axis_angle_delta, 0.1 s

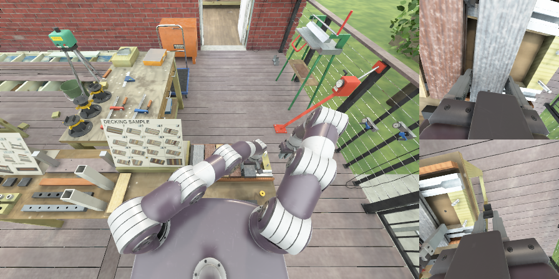R 450 -439 101, 1 0 -100, 1 -100 0, 19. L 406 -239 51, 1 0 -100, 1 -100 0, 75. Base. Head 0 55. Camera 11 -2 899, 58 0 -82, 0 -100 0

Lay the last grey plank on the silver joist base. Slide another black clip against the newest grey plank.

right position: 0.0 0.0 0.0; gripper: 0.0
left position: 0.1 0.0 1.1
base: 0.0 0.0 0.0
head: -0.1 0.0
